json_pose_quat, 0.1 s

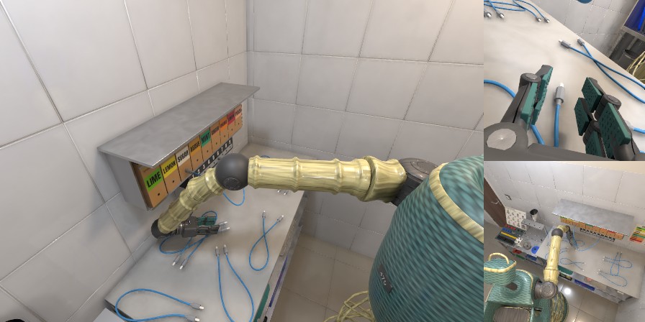R 728 -364 63, -84 -42 -35, -45 89 1, 42. Base. Camera 502 318 919, 10 -81 -57, -99 -10 -2
{"arm": {"position": [0.728, -0.364, 0.063], "rotation": [0.556, 0.193, -0.797, 0.131], "gripper": 0.042}, "base": [0.000, 0.000, 0.000]}

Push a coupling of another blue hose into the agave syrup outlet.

{"arm": {"position": [0.724, -0.368, 0.057], "rotation": [0.546, 0.190, -0.806, 0.129]}}
